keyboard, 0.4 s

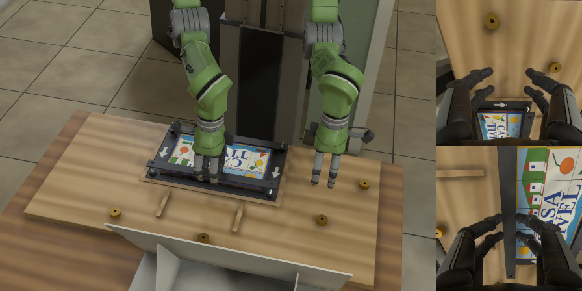R -12 940 961, 0 100 0, 24 0 97, 18, tips 18 -17 146, 18 17 146, -18 18 146, -18 -17 146. L 257 924 952, 0 100 0, -25 0 -97, 55, tips 19 36 147, 18 -36 147, -18 -36 147, -18 36 147. Base. Camera 1004, 0 66 75, 100 -1 0

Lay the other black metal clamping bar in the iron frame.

R> f10 w1 x15 index 0 -1 -1 ring 0 -1 2 L> x1
